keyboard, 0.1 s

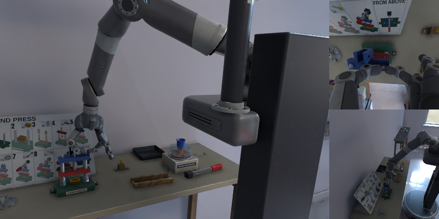R -304 409 1002, -11 99 -1, 91 10 41, 6, tips 0 -18 158, 30 99 174, 0 11 159, -30 99 174. Base. Camera 558, 1 20 98, 100 -5 0

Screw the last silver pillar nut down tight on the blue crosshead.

> i1 q9 z5 thumb 0 -2 0 middle 0 2 0
